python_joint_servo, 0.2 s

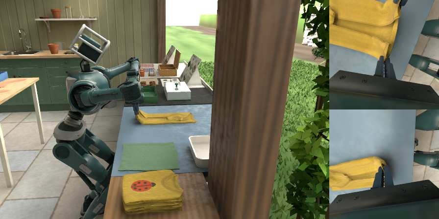R joints 105 35 -94 131 -83 78 6, 317 -63 884, 8 14 -99, -100 0 -8, 4. L joints 106 38 -94 133 97 -78 6, 315 78 884, 9 -13 -99, -100 -3 -9, 4. Torso joints 263. Base. Camera 372 -1655 1454, 7 94 -33, 100 -8 -1
right.servo_j([1.839, 0.613, -1.638, 2.284, -1.443, 1.367, 0.096])
right.gripper.move(0.004)
left.servo_j([1.852, 0.667, -1.646, 2.321, 1.698, -1.370, 0.101])
left.gripper.move(0.004)
torso.move(0.263)
base.move(0.000, 0.000, 0.000)

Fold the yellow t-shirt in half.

right.servo_j([1.875, 0.614, -1.594, 2.211, -1.367, 1.411, 0.024])
right.gripper.move(0.001)
left.servo_j([1.902, 0.666, -1.617, 2.247, 1.778, -1.402, 0.028])
left.gripper.move(0.002)
